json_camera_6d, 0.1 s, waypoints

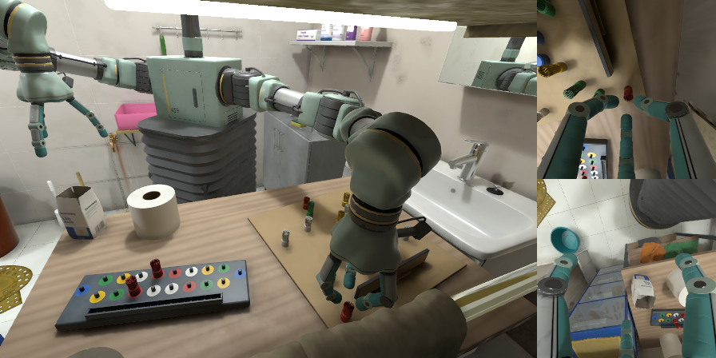R -497 -99 592, -3 88 48, 92 21 -32, 142, tips 0 -82 147, 71 41 147, -71 41 147. L 129 181 388, -3 87 48, 67 38 -64, 25, tips 0 21 146, 18 -11 147, -18 -10 147. Base. Camera 413, 3 -88 -48
{"right": {"position": [-0.497, -0.099, 0.592], "rotation": [0.384, -0.436, 0.814, 0.923, 0.209, -0.323], "gripper": 0.142, "thumb": [0.000, -0.082, 0.147], "index": [0.071, 0.041, 0.147], "middle": [-0.071, 0.041, 0.147]}, "left": {"position": [0.129, 0.181, 0.388], "rotation": [0.739, -0.308, 0.599, 0.673, 0.375, -0.637], "gripper": 0.025, "thumb": [0.000, 0.021, 0.146], "index": [0.018, -0.011, 0.147], "middle": [-0.018, -0.010, 0.147]}, "base": [0.000, 0.000, 0.000]}

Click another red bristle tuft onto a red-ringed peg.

{"right": {"position": [-0.496, -0.100, 0.592], "rotation": [0.384, -0.435, 0.815, 0.923, 0.208, -0.324], "gripper": 0.142, "thumb": [0.000, -0.082, 0.147], "index": [0.071, 0.041, 0.147], "middle": [-0.071, 0.041, 0.147]}, "left": {"position": [0.135, 0.185, 0.387], "rotation": [0.732, -0.312, 0.605, 0.680, 0.367, -0.634], "gripper": 0.025, "thumb": [0.000, 0.021, 0.146], "index": [0.018, -0.011, 0.146], "middle": [-0.018, -0.010, 0.146]}, "base": [0.000, 0.000, -0.001]}
